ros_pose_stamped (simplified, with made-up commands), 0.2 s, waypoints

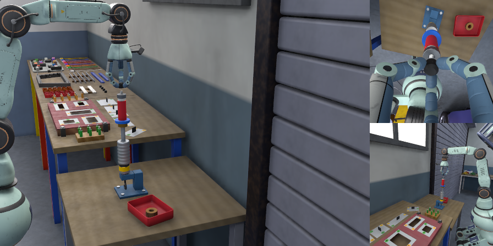R 397 -80 444, 0 0 -100, -51 -86 0, 17, tips 0 -17 146, 14 8 145, -14 8 146. Base. Camera -319 -1431 753, 57 77 -29, 80 -60 0
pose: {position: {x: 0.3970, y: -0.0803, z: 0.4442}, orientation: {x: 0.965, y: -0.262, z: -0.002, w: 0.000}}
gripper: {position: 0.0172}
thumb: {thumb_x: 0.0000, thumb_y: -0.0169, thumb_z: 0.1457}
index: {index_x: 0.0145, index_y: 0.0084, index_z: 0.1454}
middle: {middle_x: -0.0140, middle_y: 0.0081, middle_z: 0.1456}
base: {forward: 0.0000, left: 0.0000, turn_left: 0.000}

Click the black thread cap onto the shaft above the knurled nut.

pose: {position: {x: 0.3970, y: -0.0799, z: 0.4428}, orientation: {x: 0.965, y: -0.262, z: -0.001, w: 0.001}}
gripper: {position: 0.0024}
thumb: {thumb_x: 0.0000, thumb_y: -0.0104, thumb_z: 0.1432}
index: {index_x: 0.0060, index_y: 0.0035, index_z: 0.1414}
middle: {middle_x: -0.0055, middle_y: 0.0030, middle_z: 0.1414}
base: {forward: -0.0001, left: -0.0001, turn_left: 0.000}
